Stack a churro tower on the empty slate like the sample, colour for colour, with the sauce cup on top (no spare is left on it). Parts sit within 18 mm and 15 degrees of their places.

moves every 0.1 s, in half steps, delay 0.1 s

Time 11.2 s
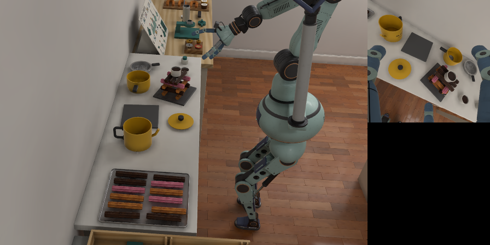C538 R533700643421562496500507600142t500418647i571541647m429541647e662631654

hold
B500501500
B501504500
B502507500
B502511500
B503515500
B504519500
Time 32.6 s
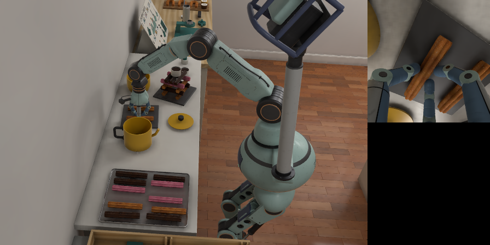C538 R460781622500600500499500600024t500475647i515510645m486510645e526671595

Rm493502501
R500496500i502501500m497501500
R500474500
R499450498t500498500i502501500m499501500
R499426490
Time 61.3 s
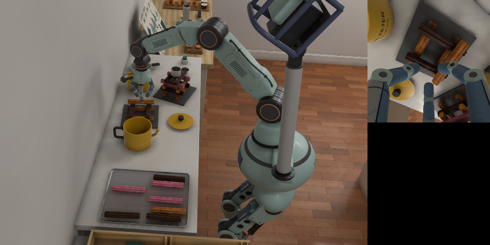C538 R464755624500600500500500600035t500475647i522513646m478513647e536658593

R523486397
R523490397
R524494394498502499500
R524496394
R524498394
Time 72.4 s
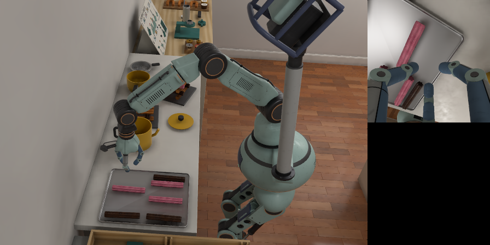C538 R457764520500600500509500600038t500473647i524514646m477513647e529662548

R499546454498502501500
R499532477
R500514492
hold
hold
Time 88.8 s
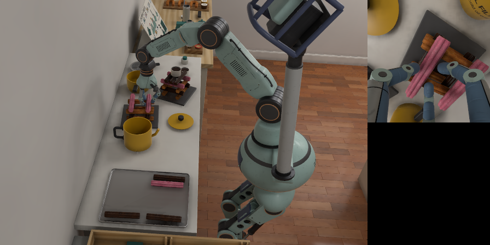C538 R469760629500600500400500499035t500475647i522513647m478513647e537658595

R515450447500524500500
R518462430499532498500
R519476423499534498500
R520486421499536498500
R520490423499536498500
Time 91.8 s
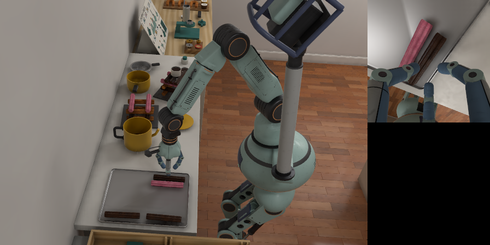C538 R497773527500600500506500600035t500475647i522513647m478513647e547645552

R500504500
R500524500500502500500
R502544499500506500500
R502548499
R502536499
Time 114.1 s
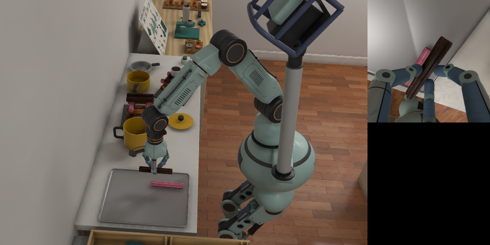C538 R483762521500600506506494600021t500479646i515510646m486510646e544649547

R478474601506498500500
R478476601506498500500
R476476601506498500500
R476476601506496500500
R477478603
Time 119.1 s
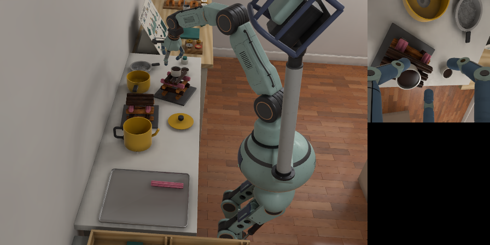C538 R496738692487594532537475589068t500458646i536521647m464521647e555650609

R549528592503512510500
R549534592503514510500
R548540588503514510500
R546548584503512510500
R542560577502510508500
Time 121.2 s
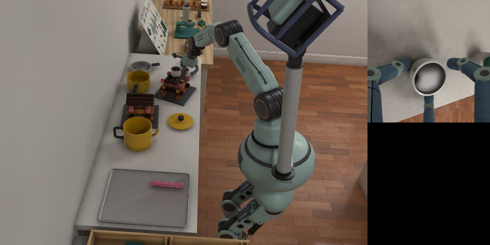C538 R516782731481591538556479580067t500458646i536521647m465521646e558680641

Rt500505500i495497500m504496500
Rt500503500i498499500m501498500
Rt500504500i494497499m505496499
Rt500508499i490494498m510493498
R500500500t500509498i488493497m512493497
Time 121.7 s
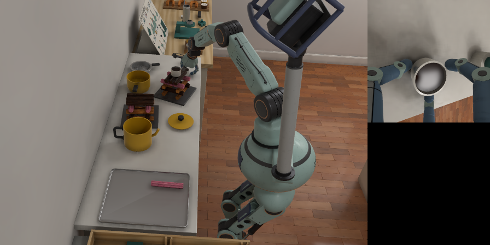C538 R516783731481591537556479580055t500464646i530518646m470518646e558681641

R500480500t500508498
R498456501t500509498i490494497m508495498
R497436497
R496424493500498500500
R488416483i491493497m509495497
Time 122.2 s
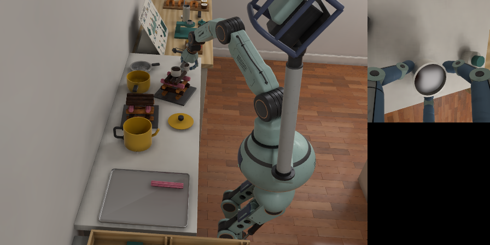C538 R516771730481591537556479580051t500466646i528517646m472516646e559674637

R483410472500498500500
R475414459500496500500
R470422450498494499500
R466432441498494499500
R461440434498494501500
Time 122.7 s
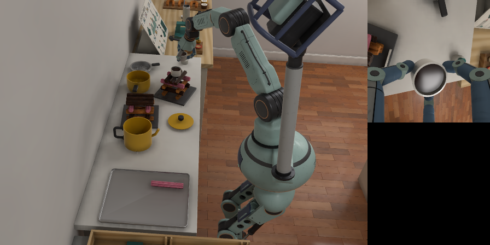C538 R510750720480591536553479582050t500465646i528517646m472516646e560662628

R457450427498494499500
R456458424498494499500
R453468420498492499500
R452474418499492498500
R452480416500492500500
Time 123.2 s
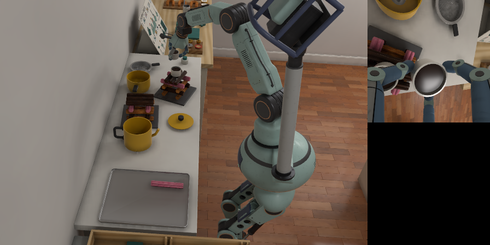C538 R499739699478591534548479585050t500465646i528517646m472516646e559651614

R454484416498492501500
R452488416498492499500
R452494416498492499500
R451498415498492501500
R451502415498492501500
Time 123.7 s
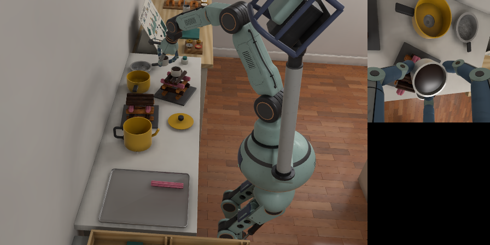C538 R486736676476592532541480589050t500465646i528517646m472516645e557645602

R452506416498490499500
R451510415498490499500
R454512416498492501500i492493498
R454516416500492500500
R454520416500492500500
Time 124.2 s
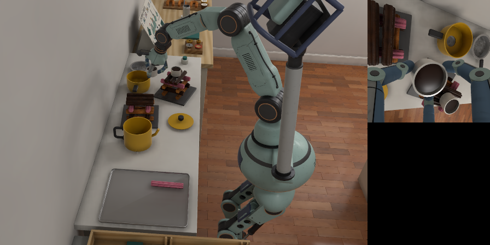C538 R473738652474592529534480592051t500465646i529517646m473516645e554643593

R455524422498492501500
R460528429498494501500
R466530437498494501500
R475528453
R484524467500496500500
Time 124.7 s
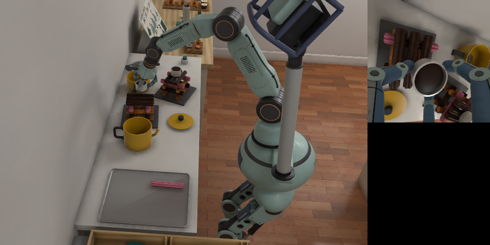C538 R462746633472592527528481594051t500465646i529516646m473516645e548645587

R491514484
hold
R500500500498500501500
hold
hold
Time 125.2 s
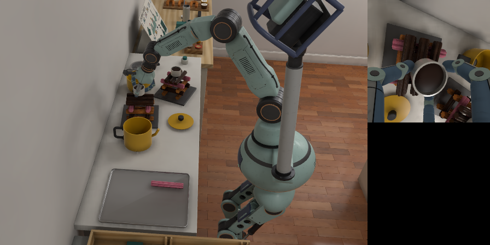C538 R460748630472592527527481594051t500465646i529516646m473516645e546647586

R502512499
R506526500
R504528501
R500520500t500506499i493495498m506496499
R500512500t500502500i498498500m502499500
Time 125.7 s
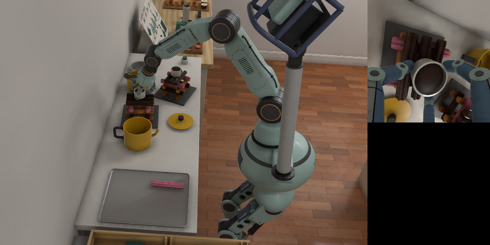C538 R461753630472592526527481594051t500465646i529516646m473516645e545648587

Rt500499500i501501500m499501500
Rt500497500i503502500m497502500
Rt500496500i504502500m497502500
hold
Rt500499500i503501500m497502500
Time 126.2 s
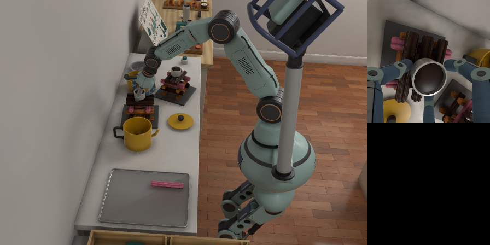C538 R461754630472592526527481594059t500461647i533519646m469518646e544648587

Ri502501500m497502500
R500496500m497501500
R500480500t500499500i501501500
R500462500
R505448496
R515440493
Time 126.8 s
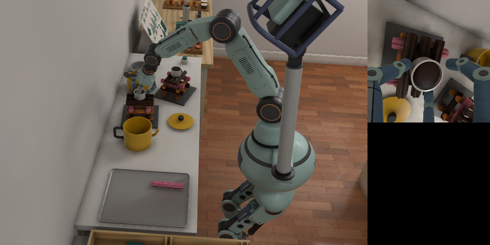C538 R461750630472592526527481594063t500460647i535520646m466519646e546647587

R531440486
R546444480
R553450476
R549456477
R538466482
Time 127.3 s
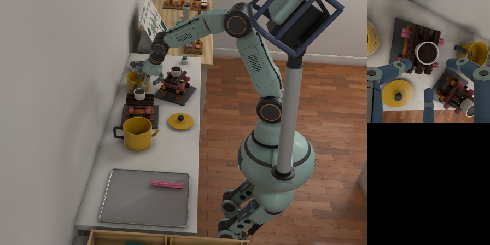C538 R470734626472592527527481594064t500460647i535520646m466519646e559638581

R528476487
R513488494
R503496497
hold
hold
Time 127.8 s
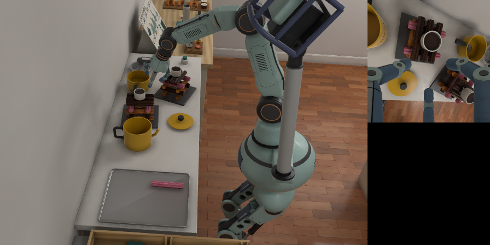C538 R477729623472592527527481594064t500460647i535520646m466519646e566634578

hold
hold
hold
hold
hold
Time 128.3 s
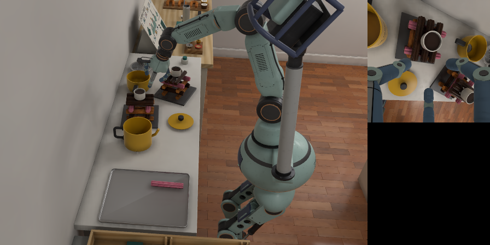C538 R477729623472592527527481594064t500460647i535520646m466519646e566634578

hold
hold
hold
hold
hold
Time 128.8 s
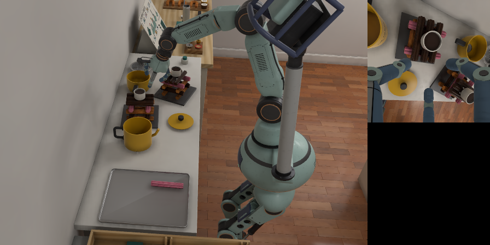C538 R477729623472592527527481594064t500460647i535520646m466519646e566634578

done
